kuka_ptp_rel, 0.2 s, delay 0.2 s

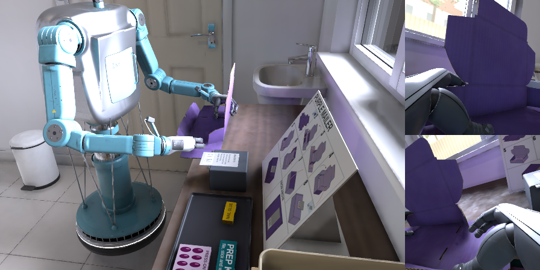R joints 14 27 -9 90 89 -53 1, 485 -153 35, -13 88 -47, 99 14 0, 62, tips 14 8 124, 22 85 126, 4 85 125. L joints 14 12 -1 81 97 -44 -38, 538 142 25, 22 -86 -46, -91 -1 -42, 53, tips 19 -14 124, 21 -82 125, 4 -81 125. Torso joints 265. Base. Camera 870 -1091 586, -30 84 -46, 95 32 -4

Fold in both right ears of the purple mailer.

R: PTP_REL {A1 1.64, A2 -2.01, A3 -2.55, A4 0.78, A5 -3.86, A6 1.58, A7 3.64}
R: GRIP(62.2)
R: SET_thumb({thumb_x 1.2, thumb_y -0.4, thumb_z -0.2})
R: SET_index({index_x 0.1, index_y 1.2, index_z 0.0})
R: SET_middle({middle_x 0.0, middle_y 1.6, middle_z -0.1})
L: PTP_REL {A1 -0.05, A2 0.01, A3 -0.03, A4 0.11, A5 -0.05, A6 0.05, A7 0.07}
L: GRIP(53.2)
